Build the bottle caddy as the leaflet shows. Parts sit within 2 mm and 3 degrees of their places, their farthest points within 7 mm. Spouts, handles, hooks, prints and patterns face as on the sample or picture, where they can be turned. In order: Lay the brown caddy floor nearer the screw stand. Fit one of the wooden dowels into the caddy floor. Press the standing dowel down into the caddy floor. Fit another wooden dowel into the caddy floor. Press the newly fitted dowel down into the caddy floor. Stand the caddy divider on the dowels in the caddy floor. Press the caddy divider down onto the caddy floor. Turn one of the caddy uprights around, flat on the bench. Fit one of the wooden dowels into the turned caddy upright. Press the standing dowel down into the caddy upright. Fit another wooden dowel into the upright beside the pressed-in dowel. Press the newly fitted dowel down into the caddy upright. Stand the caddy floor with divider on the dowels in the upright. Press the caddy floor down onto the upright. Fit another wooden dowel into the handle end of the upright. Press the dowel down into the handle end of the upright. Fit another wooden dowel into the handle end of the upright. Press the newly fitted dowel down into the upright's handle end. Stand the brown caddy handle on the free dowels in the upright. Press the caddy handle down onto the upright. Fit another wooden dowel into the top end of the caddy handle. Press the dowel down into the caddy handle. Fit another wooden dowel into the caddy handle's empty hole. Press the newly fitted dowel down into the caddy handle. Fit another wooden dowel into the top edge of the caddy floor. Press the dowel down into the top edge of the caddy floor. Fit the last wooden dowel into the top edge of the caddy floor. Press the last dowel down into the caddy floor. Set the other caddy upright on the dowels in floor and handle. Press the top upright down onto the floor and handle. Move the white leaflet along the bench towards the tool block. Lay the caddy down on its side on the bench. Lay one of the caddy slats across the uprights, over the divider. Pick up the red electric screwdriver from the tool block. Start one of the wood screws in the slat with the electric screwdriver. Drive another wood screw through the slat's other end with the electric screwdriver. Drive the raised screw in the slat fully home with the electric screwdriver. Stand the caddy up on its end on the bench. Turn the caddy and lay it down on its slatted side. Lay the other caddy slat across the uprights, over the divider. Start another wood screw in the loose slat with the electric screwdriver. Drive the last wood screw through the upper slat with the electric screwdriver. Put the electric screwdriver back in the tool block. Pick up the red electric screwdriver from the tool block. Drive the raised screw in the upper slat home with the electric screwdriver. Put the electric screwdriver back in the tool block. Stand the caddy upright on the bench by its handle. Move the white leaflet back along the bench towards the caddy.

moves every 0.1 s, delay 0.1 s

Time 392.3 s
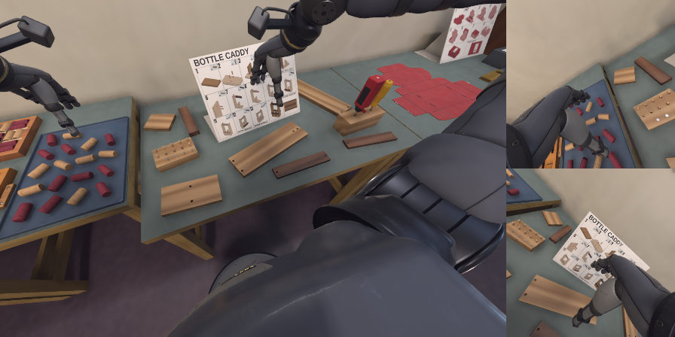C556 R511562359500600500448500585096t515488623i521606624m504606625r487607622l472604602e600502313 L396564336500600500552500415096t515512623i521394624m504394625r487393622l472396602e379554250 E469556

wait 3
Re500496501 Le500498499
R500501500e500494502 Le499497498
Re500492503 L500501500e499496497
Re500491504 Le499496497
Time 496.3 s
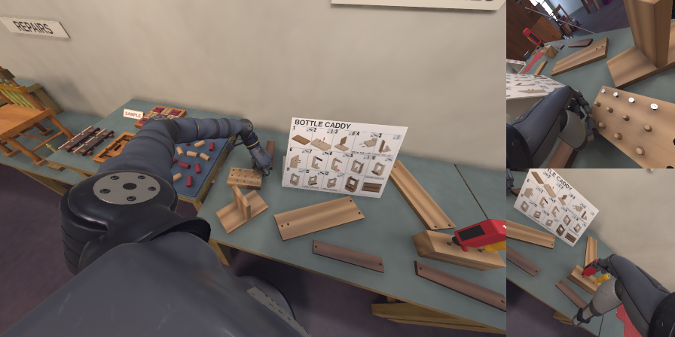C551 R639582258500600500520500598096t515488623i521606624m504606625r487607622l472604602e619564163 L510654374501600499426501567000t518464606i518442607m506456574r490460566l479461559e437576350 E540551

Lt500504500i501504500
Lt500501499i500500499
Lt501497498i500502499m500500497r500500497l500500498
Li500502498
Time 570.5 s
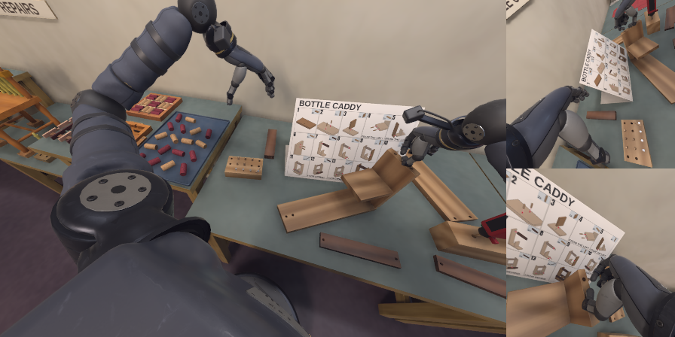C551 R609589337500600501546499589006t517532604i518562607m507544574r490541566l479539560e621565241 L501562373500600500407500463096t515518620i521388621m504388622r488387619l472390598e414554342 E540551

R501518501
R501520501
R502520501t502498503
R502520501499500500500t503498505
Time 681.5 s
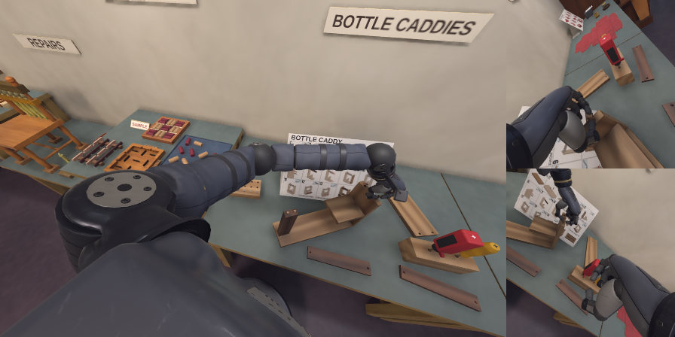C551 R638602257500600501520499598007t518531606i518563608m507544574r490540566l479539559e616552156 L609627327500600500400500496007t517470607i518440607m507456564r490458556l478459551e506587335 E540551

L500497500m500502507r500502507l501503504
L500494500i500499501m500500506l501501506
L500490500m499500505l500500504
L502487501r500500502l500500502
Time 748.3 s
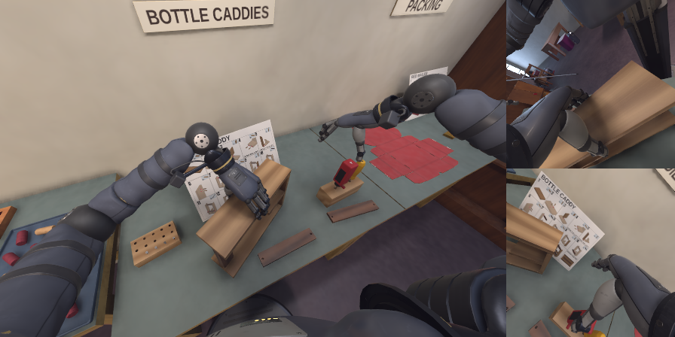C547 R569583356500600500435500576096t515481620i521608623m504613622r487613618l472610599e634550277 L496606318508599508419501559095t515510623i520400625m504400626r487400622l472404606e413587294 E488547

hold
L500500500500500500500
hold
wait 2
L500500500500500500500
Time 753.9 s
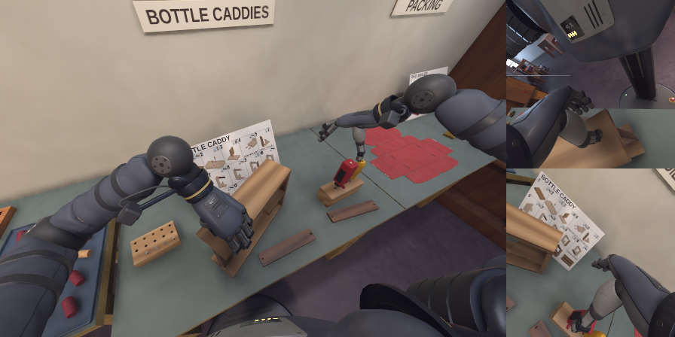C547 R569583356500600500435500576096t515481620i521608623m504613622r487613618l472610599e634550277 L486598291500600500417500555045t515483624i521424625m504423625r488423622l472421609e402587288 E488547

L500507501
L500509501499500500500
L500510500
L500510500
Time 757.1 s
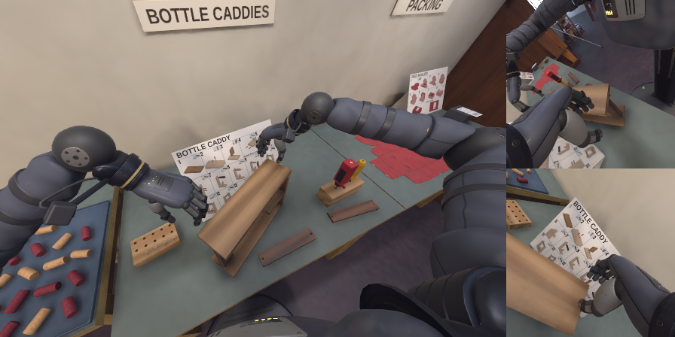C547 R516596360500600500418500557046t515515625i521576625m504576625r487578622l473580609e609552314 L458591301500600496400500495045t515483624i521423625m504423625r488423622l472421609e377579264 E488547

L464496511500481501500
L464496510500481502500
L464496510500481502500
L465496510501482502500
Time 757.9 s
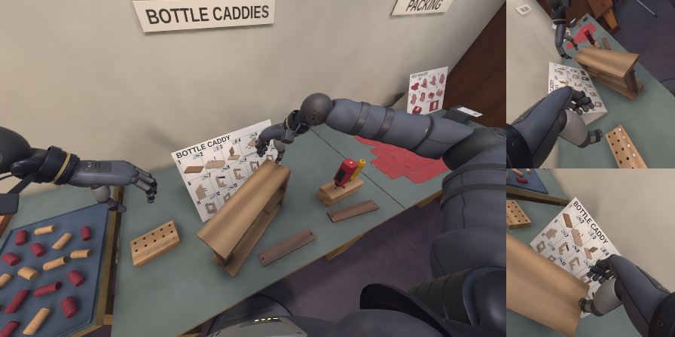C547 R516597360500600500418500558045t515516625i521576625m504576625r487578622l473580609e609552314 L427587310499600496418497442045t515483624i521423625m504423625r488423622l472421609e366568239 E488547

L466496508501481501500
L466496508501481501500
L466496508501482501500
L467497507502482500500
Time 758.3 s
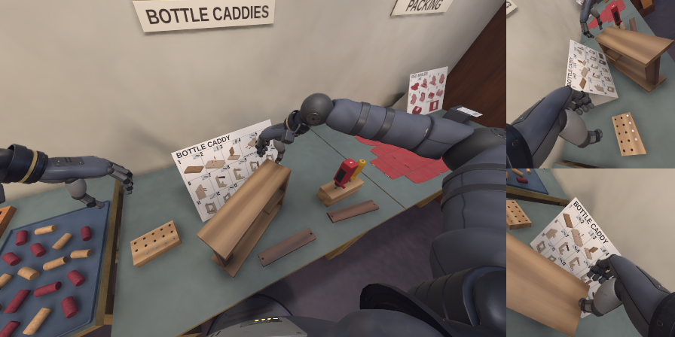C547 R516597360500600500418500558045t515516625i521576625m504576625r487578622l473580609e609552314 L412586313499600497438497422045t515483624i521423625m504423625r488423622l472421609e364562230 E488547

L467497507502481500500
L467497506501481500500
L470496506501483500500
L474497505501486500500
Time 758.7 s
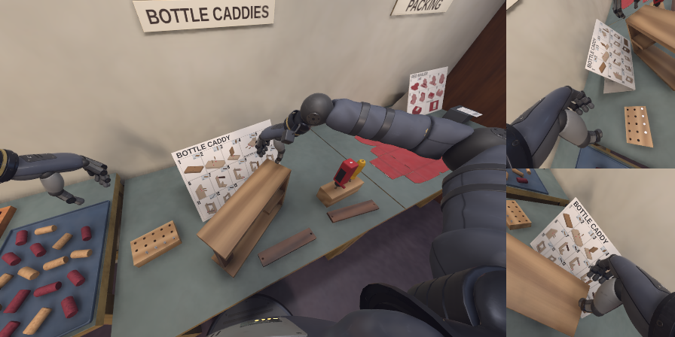C547 R516597360500600500418500558045t515516625i521576625m504576625r487578622l473580609e609552314 L398584316500600499461499408045t515483624i521423625m504423625r488423622l472421609e364557223 E488547

L481498504501490500500
L489499502501494500500
L495499501501497500500
L499500500
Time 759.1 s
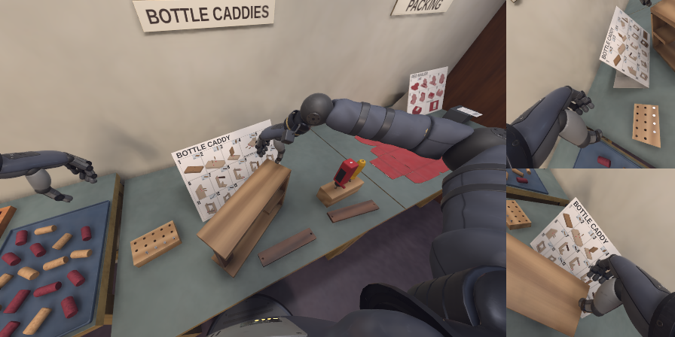C547 R516597360500600500418500558045t515516625i521576625m504576625r487578622l473580609e609552314 L393584317500600500471500404045t515483624i521423625m504423625r488423622l472421609e364555221 E488547

hold
hold
R500502500500499500500
R499505499
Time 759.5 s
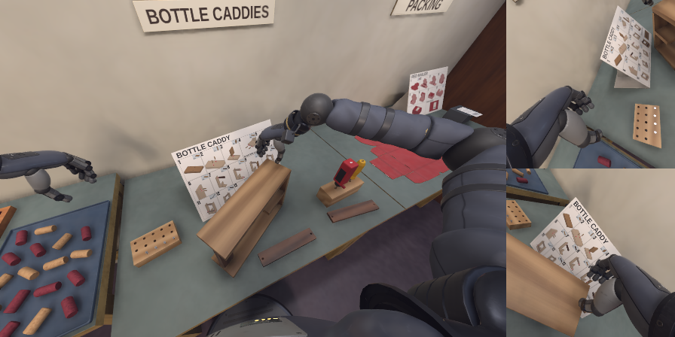C547 R516597360500600500418500557045t515516625i521576625m504576625r487578622l473580609e609552314 L393584317500600500471500404045t515483624i521423625m504423625r488423622l472421609e364555221 E488547

R499508499
R499509498500499500500
R500510499
R500510500
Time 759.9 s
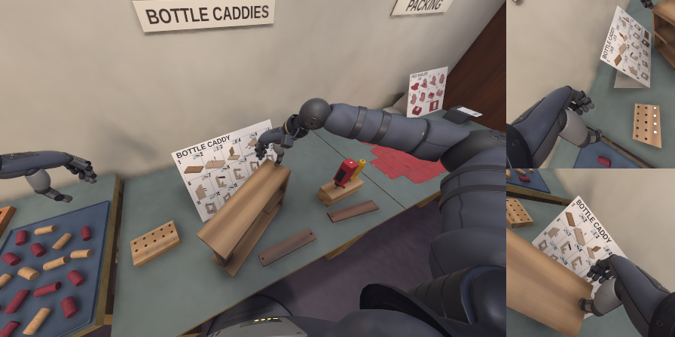C547 R515601359500600500417500556045t515516625i521576625m504576625r487578622l473580609e609554314 L393584317500600500471500404045t515483624i521423625m504423625r488423622l472421609e364555221 E488547

R500510500
R500511499
R501515500
R501518500
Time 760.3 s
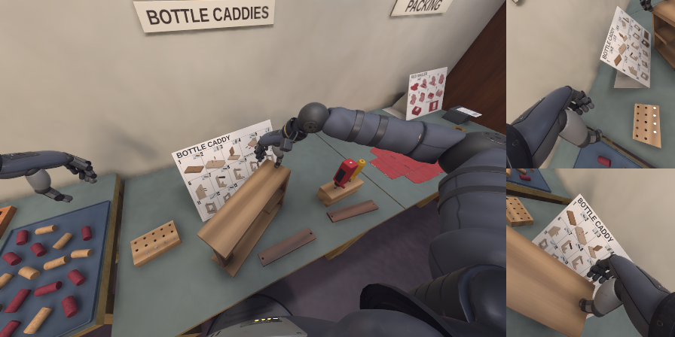C547 R515602360500600500417500556046t513516624i521576625m504576625r487578622l473580609e609555315 L393584318500600500471500404045t515483624i521423625m504423625r488423622l472421609e364555221 E488547

R502520500t502502500
R502521501
Rt504502501
R502520501t504503501
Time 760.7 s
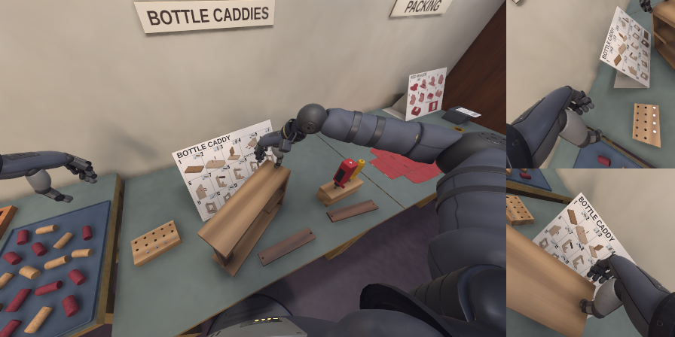C547 R515603360501600500417501556046t513515623i521576625m504576625r487578622l473580609e608555316 L393584318500600500471501404045t515483624i521423625m504423625r488423622l472421609e364555222 E488547

Rt505503501
hold
Rt506504502
hold
Rt506504502
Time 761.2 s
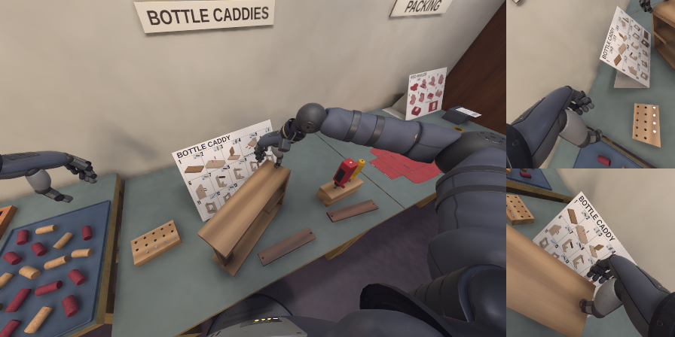C547 R515603360502600500417502556046t513516624i521576625m504576625r487578622l473580609e608555316 L393584318500600500471500404045t515483624i521423625m504423625r488423622l472421609e364555222 E488547

Rt506504501
R502520500t507505501 L499500503
R502518500 L496500501
R502515500 L490501498
R502508500t507505500 L480501491
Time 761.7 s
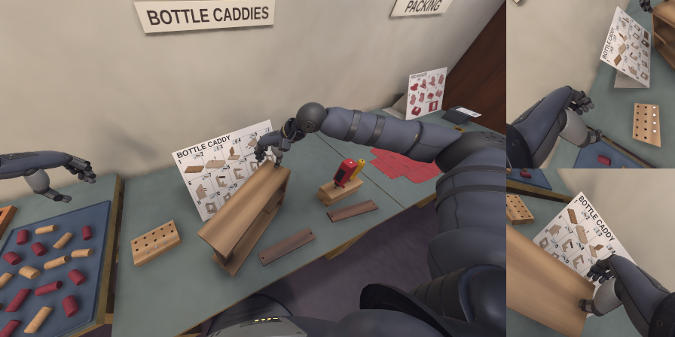C547 R515603360502600500417502556045t514516625i521576625m504576625r487578622l473580609e608555316 L392584317500600500471500404045t515483624i521423625m504423625r488423622l472421609e364554219 E488547

R502500499 L471501485
R506489499501501502500 L464500481
R512479499501502502500 L461499478e508474474
R522478497501503501500t497497500 L462499477
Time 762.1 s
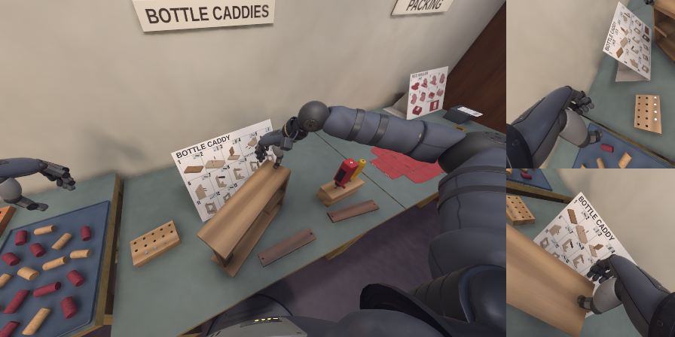C547 R517599359501600499418501557041t520521625i521576625m504576625r487578622l473580609e611553312 L379584309500600500471500404045t515483624i521423625m504423625r488423622l472421609e367542206 E488547

R533483496500504501500t495496499 L467499479
R543489497500504501500 L477500486
R548494497500504500500 L487500493
R550497496500504500500t499499500 L494501497499500501500
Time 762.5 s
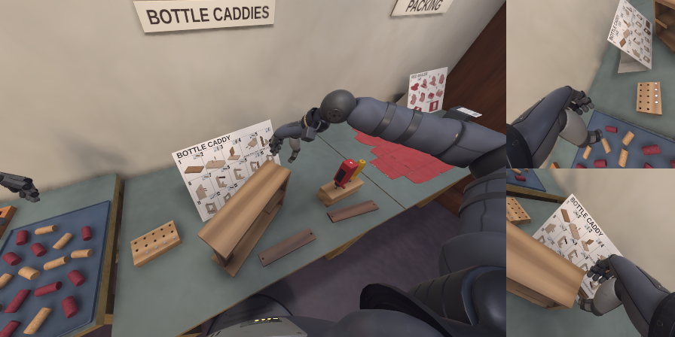C547 R532593358500600500421500561044t516517624i521576625m504576625r487578622l473580609e622552301 L366584302500600500471501404045t515483624i521423625m504423625r488423622l472421609e369538202 E488547

R550496496500504500500
R550494496500504500500
R550493496500504499500
R550493496499504499500
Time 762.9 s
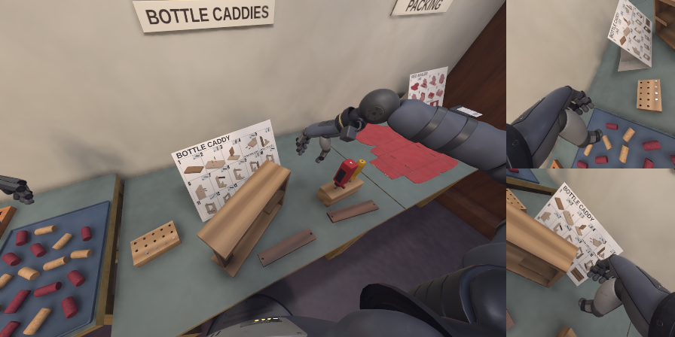C547 R554591356500600500425499566045t515516624i521576625m504576625r487578622l473580609e631551285 L365584302500600500471500404045t515483624i521423625m504423625r488423622l472421609e369538202 E488547

R549493496499504500500
R548492496500504500500
R549492496500504500500
R549492496500504500500 L500500499
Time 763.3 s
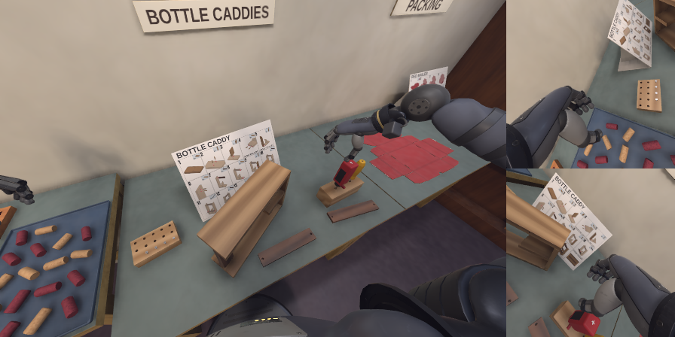C547 R575588354500600500429500570045t515516624i521576625m504576625r487578622l473580609e636550271 L365584302500600500471500404045t515483624i521423625m504423625r488423622l472421609e369538202 E488547

R548492496500504500500
R542493497500504499500e504501482
R536494497500504499500e503503487
R525496498
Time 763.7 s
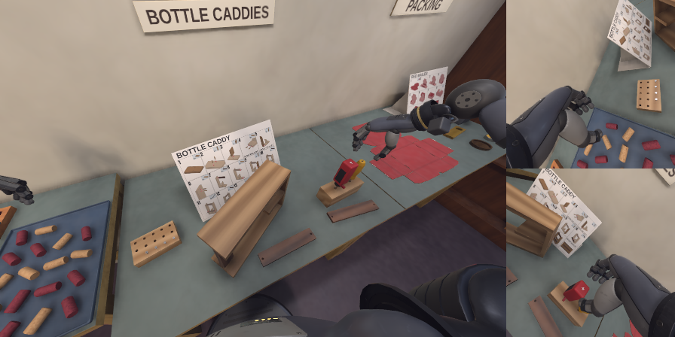C547 R594584353500600500433500574045t515516624i521576625m504576625r487578622l473580609e638550262 L365583301500600500471500404045t515483624i521423625m504423625r488423622l472421609e369538201 E488547

R515497499499501500500
R507499500
R502500500
hold
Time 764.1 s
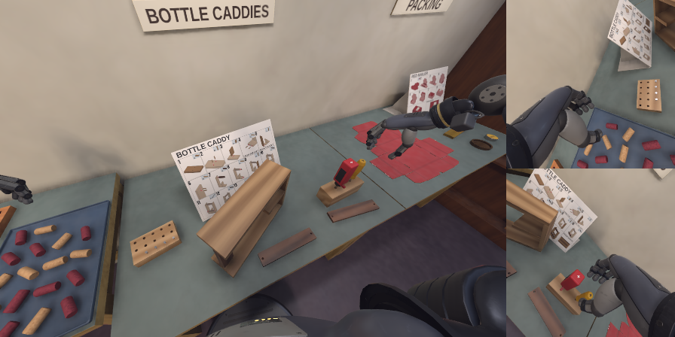C547 R600583352500600500434500575045t515516624i521576625m504576625r487578622l473580609e638550261 L365583301500600500471500404045t515483624i521423625m504423625r488423622l472421609e369537201 E488547

hold
B500500501
B500500505
B500500512
B500500519
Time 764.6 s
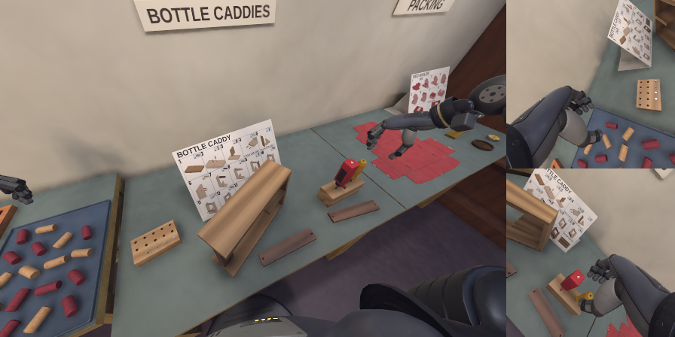C547 R600583352500600500434500575045t515516624i521576625m504576625r487578622l473580609e638550261 L365583301500600500471499404045t515483624i521423625m504423625r488423622l472421609e369538201 E488547

B500500525
R499500500 L499500499 B500500531
R499500500 B500500537
R499500500 B500500542
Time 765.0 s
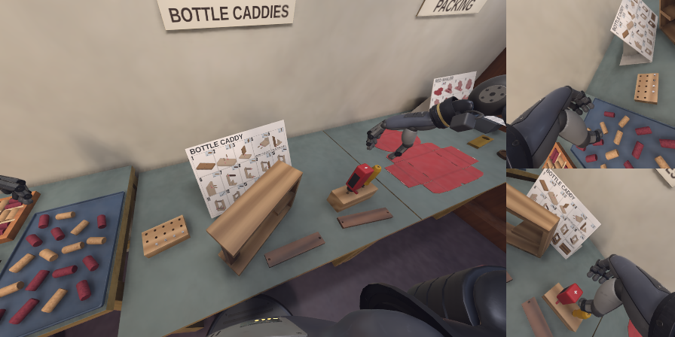C547 R600583352500600500434500575045t515516624i521576625m504576625r487578622l473580609e638550261 L365583301500600500471499404045t515483624i521423625m504423625r488423622l472421609e369537201 E488547

B500500547
B500500552
L499500499 B500500558
R499500500 B500500562
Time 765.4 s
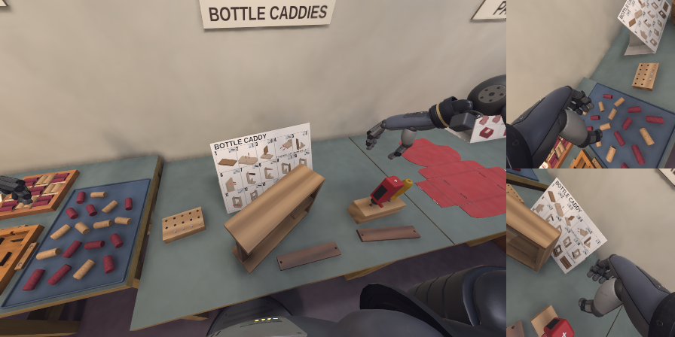C547 R600583352500600499434500575045t515516624i521576625m504576625r487578622l473580609e638550261 L365583301500600500471499404045t515483624i521423625m504423625r488423622l472421609e369537201 E488547

B501500566
B501500570
R500500501 B500500574
B500500577
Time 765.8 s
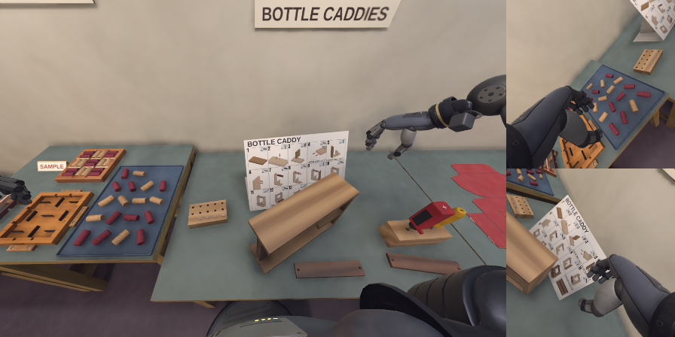C547 R599583352500600499434500575045t515516624i521576625m504576625r487578622l473580609e638550261 L365583301500600500471499404045t515483624i521423625m504423625r488423622l472421609e369537201 E488547

B500500579
L500500499 B500500582
B500500584
B501500586
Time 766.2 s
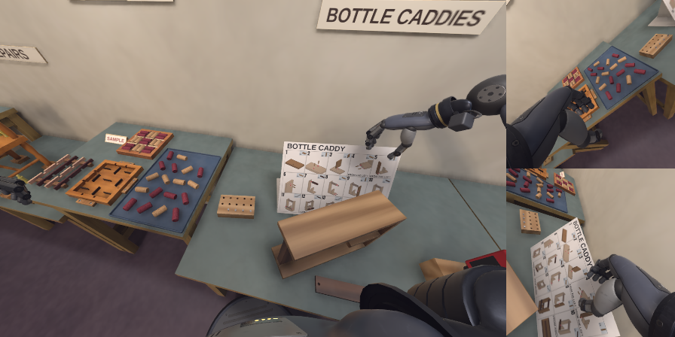C547 R599583352500600499434500575045t515516624i521576625m504576625r487578622l473580609e638550262 L365583301500600500471500404045t515483624i521423625m504423625r488423622l472421609e369537201 E488547

B501500586
R499500500 B500500587
B500500587
R500499499 B500500587
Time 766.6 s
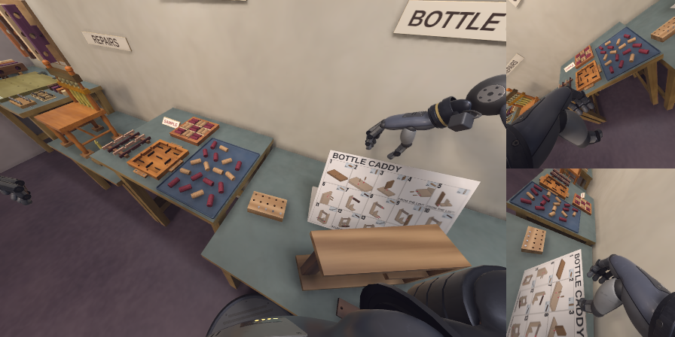C547 R599583352500600499434501575045t515516624i521576625m504576625r487578622l473580609e638550262 L365583301500600500471500404045t515483624i521423625m504423625r488423622l472421609e369537201 E488547

B500500586
B500500584
B501500582
B501500580
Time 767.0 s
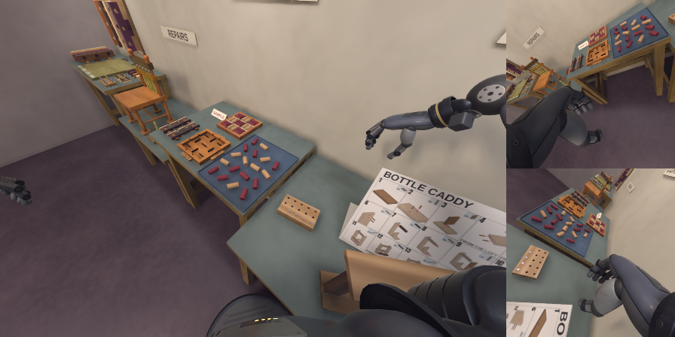C547 R599583352500600499434501575045t515516624i521576625m504576625r487578622l473580609e638550262 L365583301500600500471500404045t515483624i521423625m504423625r488423622l472421609e369537201 E488547

B500500578
B500500575
B500500571
B500500567
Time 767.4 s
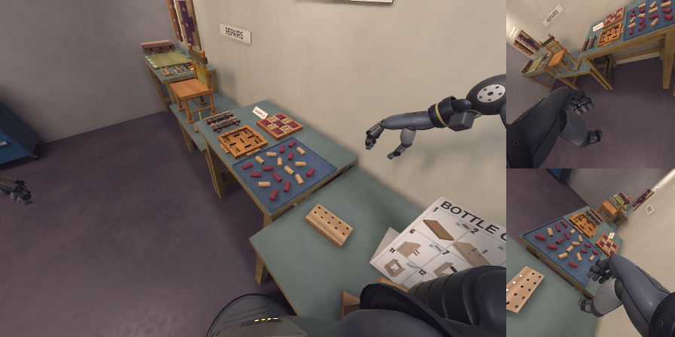C547 R599583352500600499434501575045t515516624i521576625m504576625r487578622l473580609e638550262 L365583301500600500471500404045t515483624i521423625m504423625r488423622l472421609e369537201 E488547

B500500563
B500500559
R501500499 B500500554
R501500499 B500500548
